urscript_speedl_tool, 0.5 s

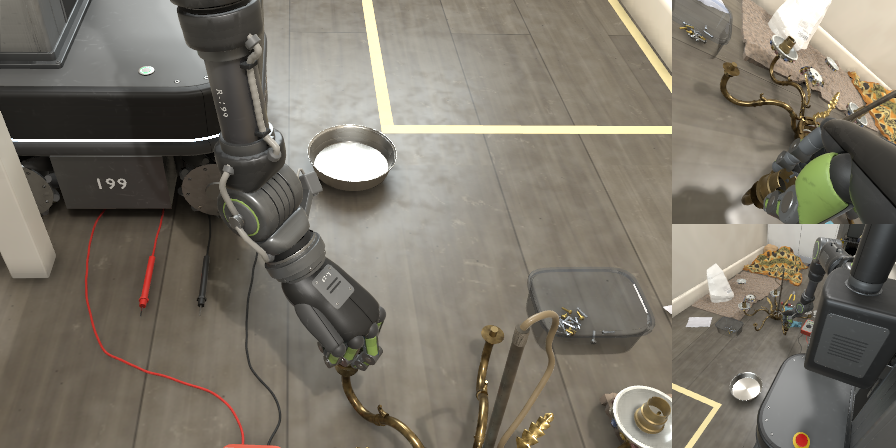R 40 649 447, -1 100 0, 83 1 -55, 19, tips 15 32 113, 25 67 113, 6 68 114, -12 47 56, -25 45 51. Camera 756, 3 71 70, 100 -4 0

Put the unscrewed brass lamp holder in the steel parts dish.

speedl(in_tool([-0.003, 0.001, -0.001, -0.01, -0.02, -0.97]), a=5)
rq_move(241)
set_thumb([0.000, 0.000, 0.000])
set_index([0.000, 0.000, 0.000])
set_middle([0.000, 0.000, 0.000])
set_ring([0.000, 0.000, 0.000])
set_little([0.000, 0.000, 0.000])
